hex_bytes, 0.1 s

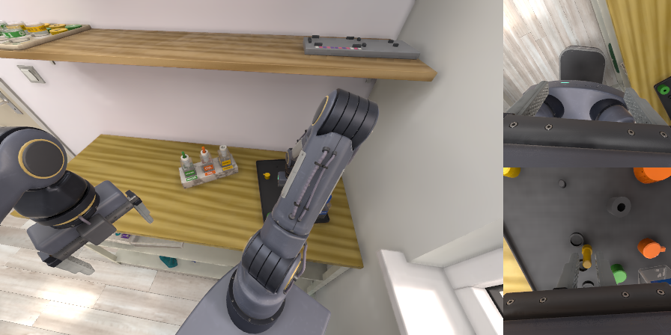R 164 681 469, 0 100 0, 100 0 -3, 23. L -258 361 138, 0 100 0, 59 0 81, 110. Base. Head -54 47. Camera 730, 0 74 68, 100 0 0

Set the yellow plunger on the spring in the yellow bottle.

800800800800800800EDE800800800800800800000800800800800800
